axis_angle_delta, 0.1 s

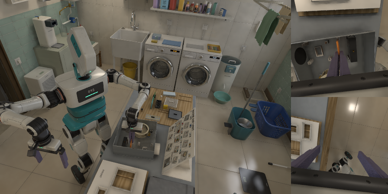R 449 -409 270, 0 0 -100, -82 -58 0, 128. L 507 64 98, -1 0 -100, -78 -62 0, 4. Base. Camera 1095 -477 1105, -53 58 -61, 70 71 7

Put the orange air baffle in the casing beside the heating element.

right position: 0.0 0.0 0.0
left position: -0.2 0.0 -0.5; gripper: 0.0
base: 0.0 0.0 0.0
